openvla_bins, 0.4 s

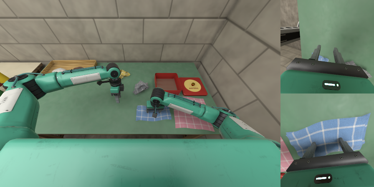R 99 133 697, 0 58 82, -100 0 1, 80. L -150 36 649, 0 77 63, 0 -63 77, 45. Base. Head 0 54. Camera 660, 0 -58 -81

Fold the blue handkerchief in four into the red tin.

128 130 131 128 128 128 186 128 128 128 128 128 128 104 128 128 128 128 128
